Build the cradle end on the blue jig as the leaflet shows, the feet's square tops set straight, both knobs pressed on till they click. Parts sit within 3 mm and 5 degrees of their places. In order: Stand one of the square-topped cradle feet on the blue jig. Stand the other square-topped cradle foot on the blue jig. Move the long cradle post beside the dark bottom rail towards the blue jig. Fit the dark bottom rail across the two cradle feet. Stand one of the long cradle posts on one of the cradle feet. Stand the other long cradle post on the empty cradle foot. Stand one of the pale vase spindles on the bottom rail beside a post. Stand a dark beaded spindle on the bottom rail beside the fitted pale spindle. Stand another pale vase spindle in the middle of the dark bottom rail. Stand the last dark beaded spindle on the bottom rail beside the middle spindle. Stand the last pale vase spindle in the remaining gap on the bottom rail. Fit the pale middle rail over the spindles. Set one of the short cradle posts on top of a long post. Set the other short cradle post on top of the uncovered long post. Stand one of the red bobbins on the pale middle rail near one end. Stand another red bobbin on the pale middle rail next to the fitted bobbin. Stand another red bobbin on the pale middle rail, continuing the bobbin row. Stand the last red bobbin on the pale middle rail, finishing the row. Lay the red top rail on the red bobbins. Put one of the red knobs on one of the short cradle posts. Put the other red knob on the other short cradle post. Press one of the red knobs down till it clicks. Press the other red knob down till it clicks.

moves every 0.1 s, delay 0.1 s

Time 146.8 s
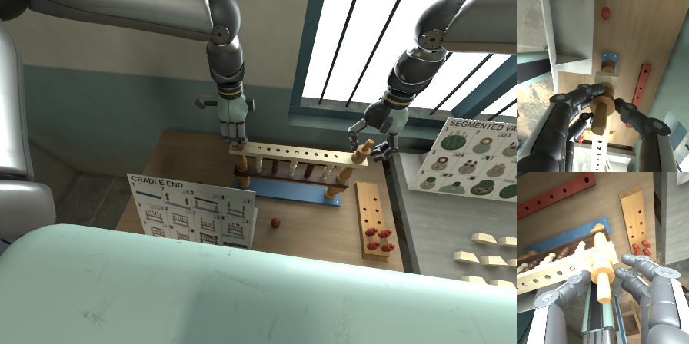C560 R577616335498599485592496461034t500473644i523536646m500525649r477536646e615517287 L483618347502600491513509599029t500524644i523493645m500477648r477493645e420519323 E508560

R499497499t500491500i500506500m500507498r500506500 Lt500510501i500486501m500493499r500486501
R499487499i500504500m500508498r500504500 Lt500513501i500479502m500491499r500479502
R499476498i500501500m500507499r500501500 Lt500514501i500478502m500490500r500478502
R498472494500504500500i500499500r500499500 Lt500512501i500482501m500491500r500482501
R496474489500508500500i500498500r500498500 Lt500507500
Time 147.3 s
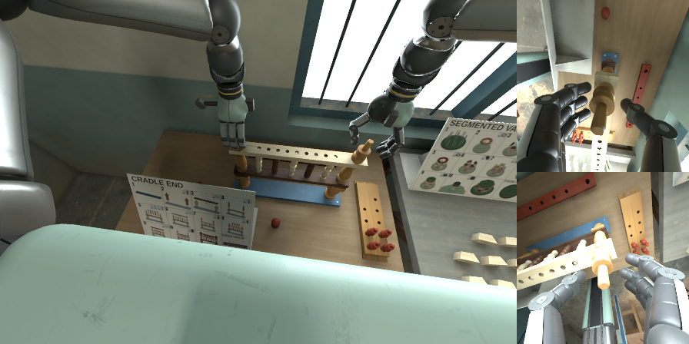C560 R576610335498599486592496460051t500465644i523541646m500534647r477541646e615515286 L483618347502600491513509599053t500538645i523471647m500467647r477472647e420519322 E508560

R494491484501513499500i500497500r500497500 Lt500503500
R493510481501517499500i500497500r500497500 Lt500500499
R494520479500518499500i500497500r500497500 Lt500498500
R495521479500519499500i500497500r500497500e511512495 L500498499r500499500
R496521478501519499500i500497500r500497500 L499489499t500497500m500500499
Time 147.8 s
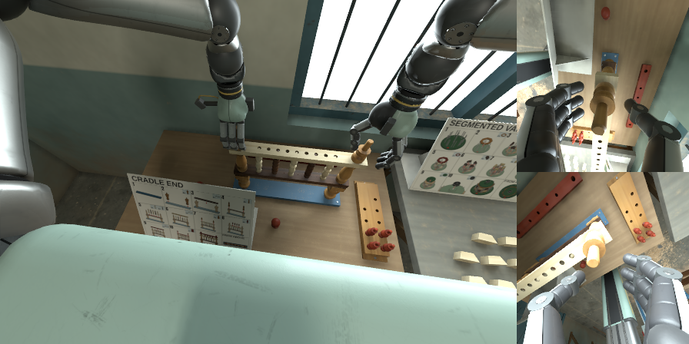C560 R573611326496599487577495437053t500464644i523538646m500535647r477538646e620516281 L483618347502600491513509599061t500541645i523464647m500463647r477464647e420519323 E508560

R497521477501518499500 L498477498
R500520477501518499500 L497466498e499481492
R502520478501519499500 L492463499e496479489
R505521478500519499500 L478482501501500500500
R507521479500519499500 L462508504502500501500
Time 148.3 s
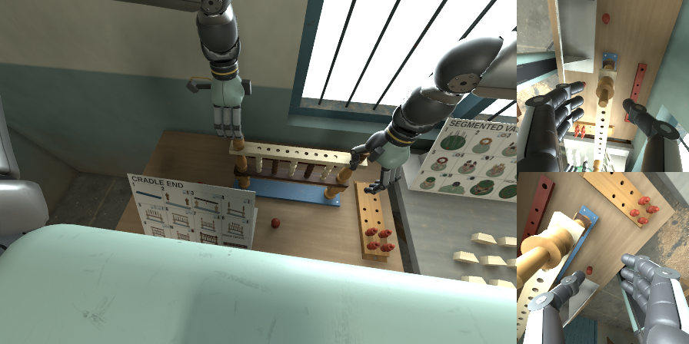C560 R573623315494599491550495414053t500464644i523535646m500535647r477536647e628523276 L481604348503600491514508599059t500539645i523464647m500463646r477463647e417512319 E508560

R508520482500519498500 L454522506502500501500
R510520483500519498500 L454525506502500501500
R512521483500519498500 L455525505502500501500
R514521483500519499500e510513486 L456525504503500501500e474512491
R515520483500518499500 L457525503
